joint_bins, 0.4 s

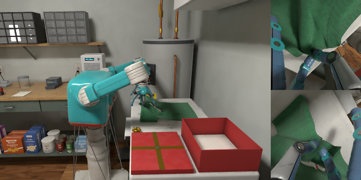R joints 116 52 -87 119 114 -77 -10, 359 -103 92, 0 1 -100, -11 99 1, 0, tips 0 -2 123, 75 0 122, 0 12 124, -76 0 122. L joints 101 46 -68 117 -74 92 -4, 357 85 97, 1 -1 -100, -13 -99 1, 1, tips 0 3 123, 81 0 120, 0 -12 123, -81 0 120. Torso joints 326. Base. Camera 306 -1214 529, 0 96 -29, 100 -1 -2

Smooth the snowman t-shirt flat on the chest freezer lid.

141 130 131 118 144 118 136 0 128 128 128 128 128 128 128 128 128 128 128 128 138 131 134 121 141 135 146 0 128 128 128 128 128 128 128 128 128 128 128 128 128 128 128 128
